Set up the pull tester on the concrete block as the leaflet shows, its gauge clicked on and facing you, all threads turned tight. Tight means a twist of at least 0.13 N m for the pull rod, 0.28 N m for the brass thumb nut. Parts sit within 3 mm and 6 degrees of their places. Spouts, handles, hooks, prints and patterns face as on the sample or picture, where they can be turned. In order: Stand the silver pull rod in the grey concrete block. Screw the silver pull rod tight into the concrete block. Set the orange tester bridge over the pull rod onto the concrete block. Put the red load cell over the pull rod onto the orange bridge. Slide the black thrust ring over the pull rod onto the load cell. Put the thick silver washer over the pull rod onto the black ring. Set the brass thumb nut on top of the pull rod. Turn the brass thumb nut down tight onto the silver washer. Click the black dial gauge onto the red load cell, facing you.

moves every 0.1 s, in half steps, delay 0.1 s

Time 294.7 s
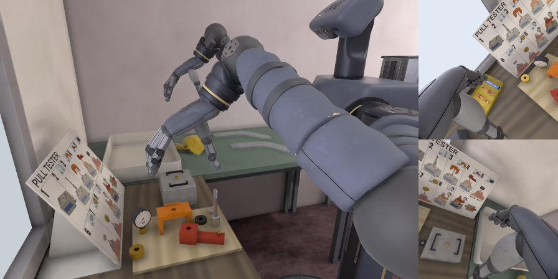C518 R481533464500600500400500499096t515488623i521606624m504606625r487607622l472604602e532514536 L491549363500600500600500501096t515512623i521394624m504394625r487393622l472396602e547532296

hold
B499500497
B498500489
B496500477
B494500464
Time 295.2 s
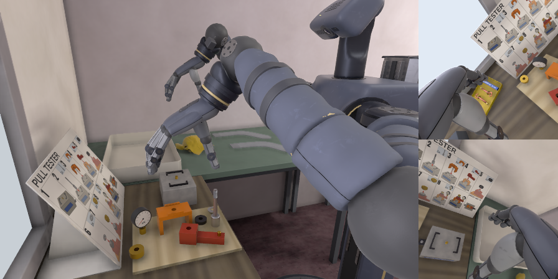C518 R483533468500600500400500502096t515488623i521606624m504606625r487607622l472604602e536514538 L489549367500600500600500498096t515512623i521394624m504394625r487393622l472396602e544532298

R502500505 L500498504 B492500454
B490500445
L501500503 B489501437
R502498501 B488501430
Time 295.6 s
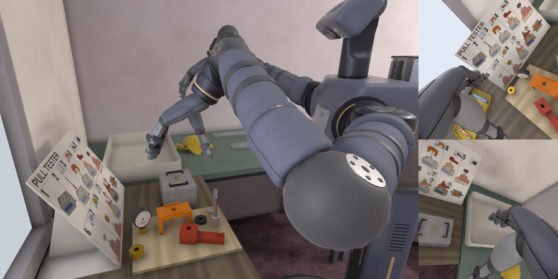C518 R496533487500600500402500518096t515488623i521606624m504606625r487607622l472604602e559514547 L486549386500600500598500483096t515512623i521394624m504394625r487393622l472396602e529532309

L501500503 B487501426
B486501423
B486501421
B486501420
